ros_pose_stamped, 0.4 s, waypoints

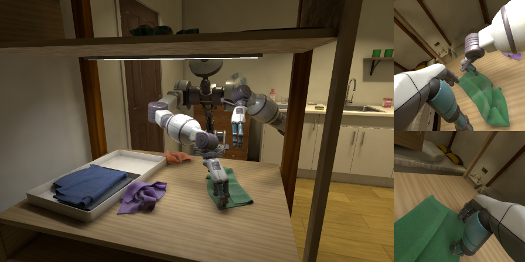R 932 192 842, 1 0 -100, 90 44 1, 65, tips 21 15 153, 30 101 154, 6 101 154. L 682 250 1033, 0 0 -100, -100 -8 0, 118, tips 21 11 153, 30 -127 154, 6 -128 154. Base. Camera 1790 268 1383, -94 -19 -27, -20 98 0
right_pose: {position: {x: 0.9319, y: 0.1922, z: 0.8421}, orientation: {x: 0.530, y: 0.848, z: 0.003, w: 0.003}}
right_gripper: {position: 0.0652}
right_thumb: {thumb_x: 0.0213, thumb_y: 0.0151, thumb_z: 0.1533}
right_index: {index_x: 0.0299, index_y: 0.1006, index_z: 0.1541}
right_middle: {middle_x: 0.0055, middle_y: 0.1009, middle_z: 0.1543}
left_pose: {position: {x: 0.6823, y: 0.2498, z: 1.0330}, orientation: {x: -0.736, y: 0.677, z: 0.000, w: 0.003}}
left_gripper: {position: 0.1178}
left_thumb: {thumb_x: 0.0211, thumb_y: 0.0111, thumb_z: 0.1527}
left_index: {index_x: 0.0302, index_y: -0.1266, index_z: 0.1545}
left_middle: {middle_x: 0.0063, middle_y: -0.1277, middle_z: 0.1540}
base: {forward: 0.0000, left: 0.0000, turn_left: 0.000}

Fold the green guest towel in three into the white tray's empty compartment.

right_pose: {position: {x: 0.9320, y: 0.1915, z: 0.8377}, orientation: {x: 0.531, y: 0.847, z: -0.001, w: 0.000}}
right_gripper: {position: 0.0413}
right_thumb: {thumb_x: 0.0211, thumb_y: 0.0211, thumb_z: 0.1528}
right_index: {index_x: 0.0299, index_y: 0.0936, index_z: 0.1541}
right_middle: {middle_x: 0.0055, middle_y: 0.0926, middle_z: 0.1542}
left_pose: {position: {x: 0.6833, y: 0.2495, z: 1.0331}, orientation: {x: -0.736, y: 0.677, z: 0.001, w: 0.003}}
left_gripper: {position: 0.1176}
left_thumb: {thumb_x: 0.0213, thumb_y: 0.0105, thumb_z: 0.1530}
left_index: {index_x: 0.0301, index_y: -0.1267, index_z: 0.1550}
left_middle: {middle_x: 0.0063, middle_y: -0.1275, middle_z: 0.1540}
base: {forward: -0.0005, left: 0.0005, turn_left: 0.000}
